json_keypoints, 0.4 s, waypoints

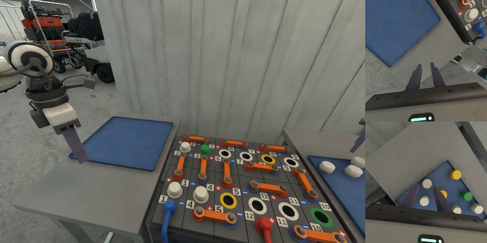R 449 -712 79, 9 -17 -98, -89 -46 0, 50. L 500 241 151, 0 0 -100, -77 -64 0, 30. Base. Camera 158 -12 463, 83 -11 -54, -13 -99 0
{"right": {"points": [438.6, -691.5, 196.5, 480.2, -696.1, 78.8, 418.3, -728.0, 78.7]}, "left": {"points": [500.1, 241.2, 271.0, 480.9, 225.6, 151.0, 519.0, 257.2, 151.0]}, "base": [0.0, 0.0, 0.000]}

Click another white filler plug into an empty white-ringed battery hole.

{"right": {"points": [440.8, -702.2, 192.3, 482.7, -708.1, 74.8, 420.7, -739.8, 74.9]}, "left": {"points": [499.9, 241.3, 270.8, 480.9, 225.7, 150.8, 519.0, 257.3, 150.8]}}
